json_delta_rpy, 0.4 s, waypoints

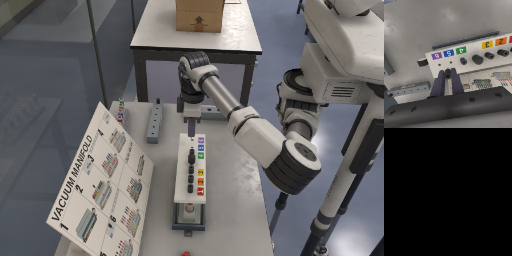R 560 42 194, 0 0 -100, 0 100 0, 15. Base. Camera 559 793 827, 0 -77 -64, -100 -3 3

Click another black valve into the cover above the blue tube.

{"arm": {"position": {"x": -4.1, "y": 10.0, "z": -8.3}, "rotation": {"roll": 0.2, "pitch": 0.2, "yaw": -0.1}, "grip": 0.00}, "base": {"forward": -0.2, "left": 0.0, "turn_left": 0.0}}
